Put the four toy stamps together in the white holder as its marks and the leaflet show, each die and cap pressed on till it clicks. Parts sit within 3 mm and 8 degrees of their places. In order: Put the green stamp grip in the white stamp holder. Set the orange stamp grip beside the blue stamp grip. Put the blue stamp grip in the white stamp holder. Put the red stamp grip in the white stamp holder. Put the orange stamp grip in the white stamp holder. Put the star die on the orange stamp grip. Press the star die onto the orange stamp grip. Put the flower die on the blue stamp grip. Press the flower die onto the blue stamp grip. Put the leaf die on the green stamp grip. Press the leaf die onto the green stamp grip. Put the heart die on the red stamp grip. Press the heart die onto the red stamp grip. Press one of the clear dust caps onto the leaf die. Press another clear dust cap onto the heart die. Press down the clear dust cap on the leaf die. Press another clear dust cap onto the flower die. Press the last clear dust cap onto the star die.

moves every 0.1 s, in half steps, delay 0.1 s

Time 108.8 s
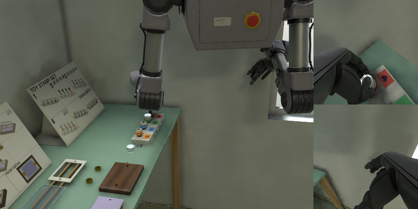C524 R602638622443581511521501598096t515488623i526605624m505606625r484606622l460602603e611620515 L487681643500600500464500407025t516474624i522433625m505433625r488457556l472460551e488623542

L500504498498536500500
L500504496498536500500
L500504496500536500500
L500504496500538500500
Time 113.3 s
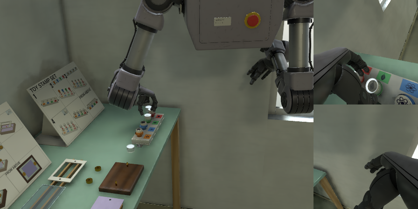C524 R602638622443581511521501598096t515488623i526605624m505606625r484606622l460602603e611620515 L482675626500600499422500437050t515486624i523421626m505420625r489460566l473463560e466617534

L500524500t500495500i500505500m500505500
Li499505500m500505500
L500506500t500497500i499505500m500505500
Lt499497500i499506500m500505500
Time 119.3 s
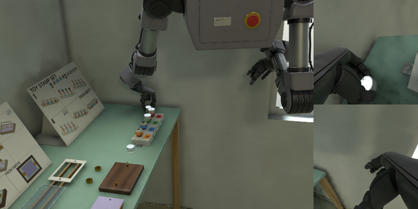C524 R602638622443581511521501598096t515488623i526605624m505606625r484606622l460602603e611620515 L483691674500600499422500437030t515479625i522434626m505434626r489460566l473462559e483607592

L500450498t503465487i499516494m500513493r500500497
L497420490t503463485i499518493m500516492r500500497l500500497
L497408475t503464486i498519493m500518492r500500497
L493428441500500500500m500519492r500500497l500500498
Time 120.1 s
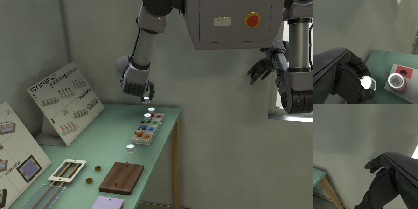C524 R602638621443581511521502598096t515488623i526605624m505606625r484606622l460602603e612620515 L481671653499600500422500437025t514475624i522436625m505433625r488459559l473462554e474618564

L490502384
L491502382r500499498l500499498
L491500382
L491502392
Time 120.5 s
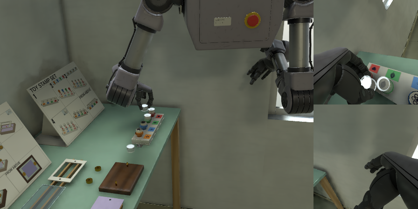C524 R602638622443581511521502598096t515488623i526605624m505606625r484606622l460602603e612620515 L479671629500600500422500437025t514475624i522436625m505433625r488458556l473461552e464616539

L492504402r500499499l500499499
L493514425
L496520453
L499518480
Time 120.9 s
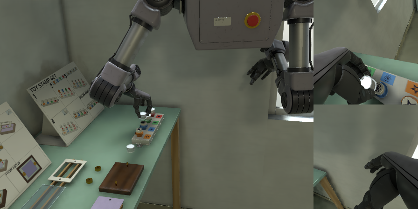C524 R602638621443581511521502598096t515488623i526605624m505606625r484606622l460602603e612620515 L478673611500600500422500437025t514475624i522436625m505433625r488457555l472460551e454607520

L501512494
hold
hold
hold
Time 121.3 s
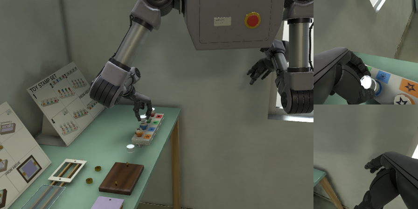C524 R602638622443581511521501598096t515488623i526605624m505606625r484606622l460602603e611620515 L478675609500600499422500437025t514475624i522436625m505433625r488457555l472460551e454607518

L500502500
L502504498
L502506498
L500508498
L500510500
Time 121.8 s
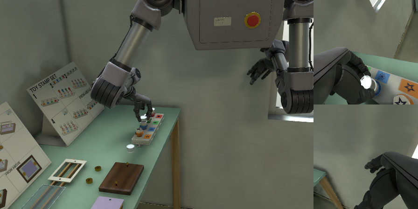C524 R602638622443581511521501598096t515488623i526605624m505606625r484606622l460602603e611620515 L478676609500600499422500437025t514475624i522436625m505433625r488457555l472460551e455607518

L500510500
L500512500
L500512500
L500512500
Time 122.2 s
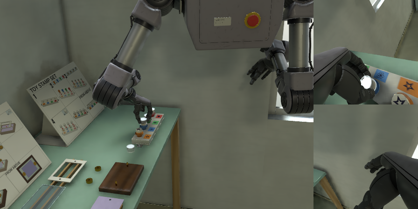C524 R602638622443581511521501598096t515488623i526605624m505606625r484606622l460602603e611620515 L478678609500600499422500437025t514475624i522436625m505433625r488457555l472460551e456608518

L500512500
L500512500
L500512500
L500512500
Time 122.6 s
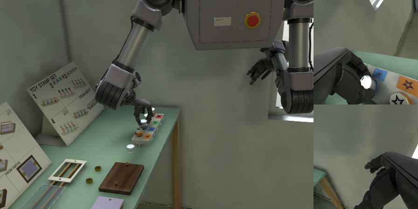C524 R602638622443581511521501598096t515488623i526605624m505606625r484606622l460602603e611620515 L478680609500600499422500437025t514475624i522436625m505433625r488457555l472460551e458609519

L500512500t506465486
L500514498
hold
hold
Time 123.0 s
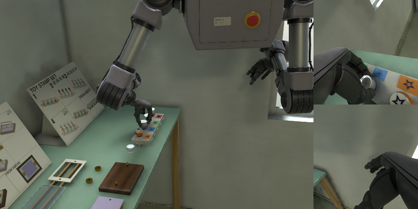C524 R602638622443581511521501598096t515488623i526605624m505606625r484606622l460602603e611620515 L478681610500600500422500437025t515475624i522436625m505434625r488457555l472460551e459610519

L499510496500498500500t503473491i499514496m500514495
L499508496t501490498i500505499m500505499
Lt499500500i500499500m500499500
Lt500501500
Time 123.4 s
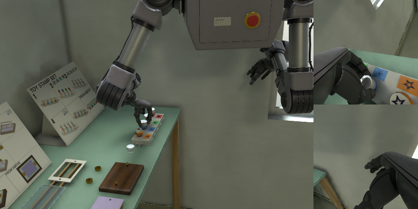C524 R602638622443581511521501598096t515488623i526605624m505606625r484606622l460602603e611620515 L478681610500600500423501437027t516476624i522435625m505434625r488457555l472460551e459610519

L500504496i500499500m500499500
L500494498t500500499
L500482500t500502500i500497500m500498500
L498470498500496500500t500505500i501492500m500493500r500501503l500501502
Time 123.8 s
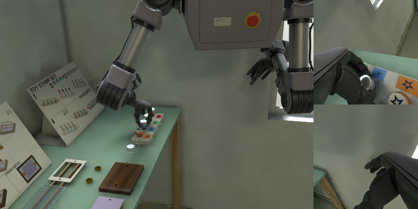C524 R602638622443581511521501598096t515488623i526605624m505606625r484606622l460602603e611620515 L478681609500600500423500437030t516478624i522433625m505432625r488457555l472460551e459610519

L490452483500486502500t500508500i501490500m500490500r500503506l500502505
L483446462500472502500t500507500i501490500m500490500r500502507l501502506
L477464439500460500500m500495500r500502506l500501505
L475486426500454498500r500500505l500500504
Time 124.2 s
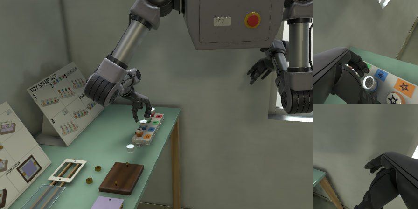C524 R602638622443581511521501598096t515488623i526605624m505606625r484606622l460602603e612620515 L476672604499600500432499427049t515485624i523422625m505421625r489459562l473462556e452603512

L473498422500450498500r500500503
L473500426500448500500
L474500430500448502500
L473502428500448502500
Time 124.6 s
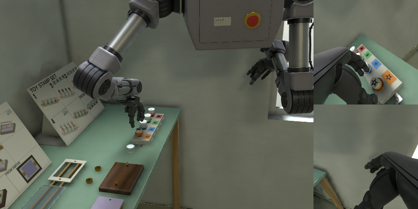C524 R602638622443581511521501598096t515488623i526605624m505606625r484606622l460602603e612620515 L471671589500600499462499408051t515486624i523421625m505420625r489460566l473462559e448589497

L471506424502448500500
L473512428502450500500
L480534447500454500500
L490558468500458502500
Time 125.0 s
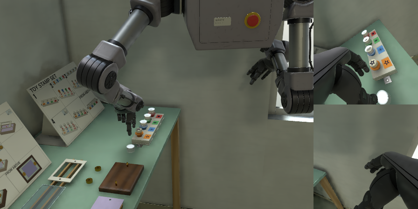C524 R602638622443581511521501598096t515488623i526605624m505606625r484606622l460602603e612620515 L465672574501600500497500400051t515487624i523421625m505420625r489460566l473462559e455581484

L500560488500470502500
L502548496500484500500
L498528500500494500500
L496514500
